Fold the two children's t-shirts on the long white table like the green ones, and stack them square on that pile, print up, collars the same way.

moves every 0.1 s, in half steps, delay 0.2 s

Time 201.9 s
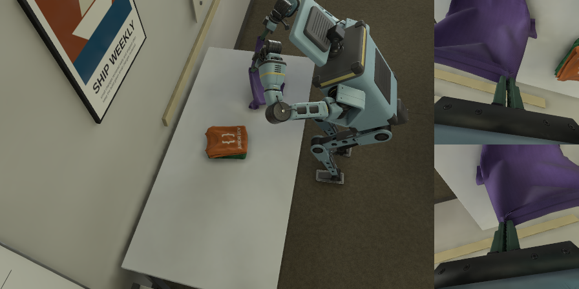C557 R531842650451587498481487403003e591830709 L514842589458587526468512406005e538832509

R523498494 L523500494 B511500500
R521500495 L521498495 B510501500
R519500494 L519500494 B510501500
R517500493 L517500493 B509500500
R515500497e509492505 L515500494 B508500500
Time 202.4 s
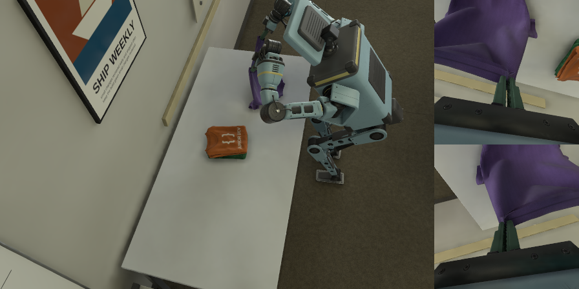C557 R531842650451587498481487403003e587830711 L514842590458587525468512406005e533831509

R514500499 L513500498 B507500500
R513500498 L513500498 B506500500
R509500496 L511500497 B505500500
R508500498 L508500498 B504500500
R507500499 L505500498 B504500500
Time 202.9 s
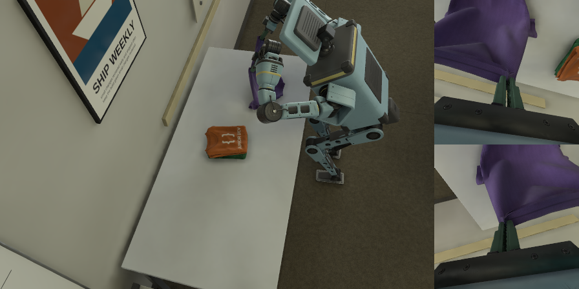C557 R531842650451587498480487403003e585829713 L514842590459587525468512406005e530831509

R504500500 L505500498
R503500499
hold
hold
hold
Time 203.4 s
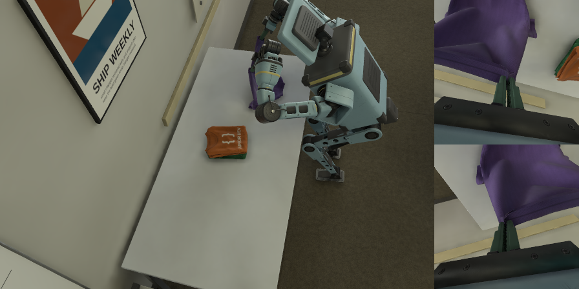C557 R531842650451587498480487403003e584829713 L514842590459588525468512406005e529831509

hold
R497502501 L497502501
R495506502 L495506502e504494493
R489510503501500498500 L489510503498500499500e506488494
R484514505 L485512503e504492497
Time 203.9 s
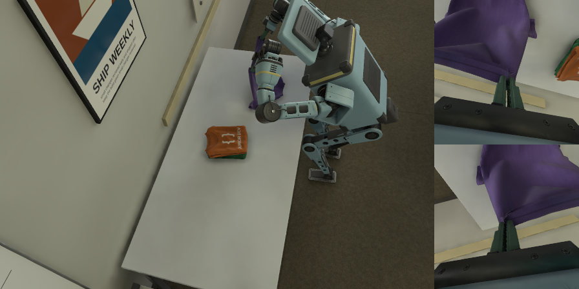C557 R531842650451587498480487403003e584829713 L514842590459588525468512406005e529831508

R478518506501502498500 L481516506498498499500e500500500
R476520507501502498500 L477520506
R477520506501500498500 L476522507498500499500
R476522507503500499500 L476522507498500499500
R476524507504500497500 L476522507498498499500
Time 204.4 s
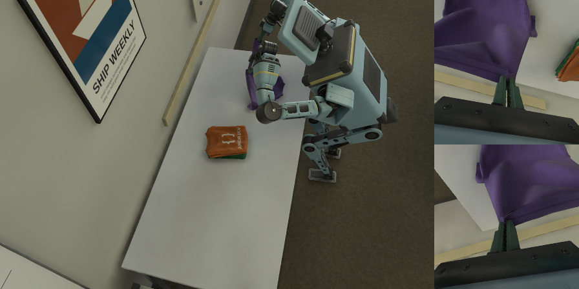C557 R526846651453588499480488403003e582831713 L509846591459588524469511406005e529831508

R476522507 L476524507498498499500
R476522507501502498500 L476522507498500499500
R476524507501502498500 L476522507498500499500
R476522507501500498500 L476524507498498499500
R476522507501500498500 L476524507498498499500
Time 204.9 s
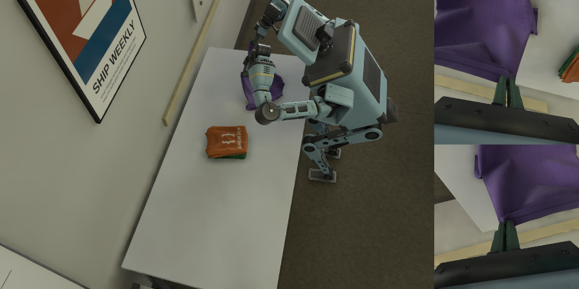C557 R519853653455589501479490403003e580835712 L502853593460589522470509405005e528835510

R476524507501502498500 L477522508498500499500
R476524507501502498500 L476522507498500499500
R477524506501500498500 L476524507498500499500
R477524506501500498500 L477524506498498499500
R476524507502502496500 L477522506498498499500
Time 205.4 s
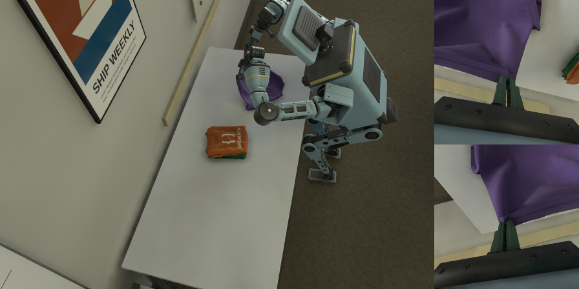C557 R512859655457590502478491403003e578838711 L495859594461590520471508405005e526838513

R478522506 L478522506498500499500
R481518506 L481518506498500499500
R484514505502500501500 L485516506
R489512503503500499500 L489512503
R495508502 L492508502498500499500
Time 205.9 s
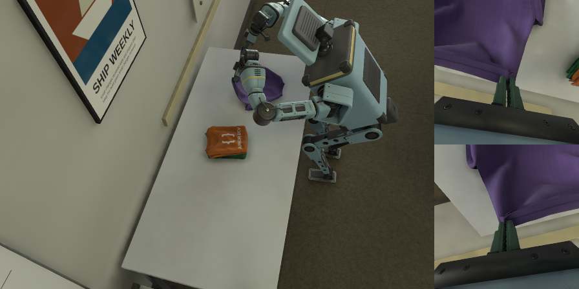C557 R506865656458591503477493403003e576841709 L489865596462591518471507404005e525841515

R497504501
hold
hold
hold
hold
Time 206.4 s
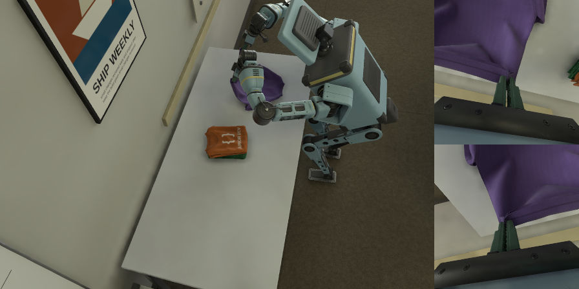C557 R505867657459591504477494403003e575841709 L488867596463591517471506404005e525841516

hold
L501500498
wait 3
R497502501 L497504501
R495504502 L495506502e501496498
R492508502 L491508504
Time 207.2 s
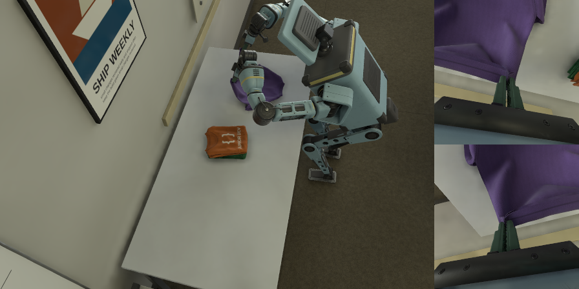C557 R505867657459591504477494403003e575841709 L488867596463591517471506404005e525841516

R489510503 L489508503
R484514505 L486514504
R481516506 L484516505
R481518506 L480518507
R480520507501502498500 L477518508
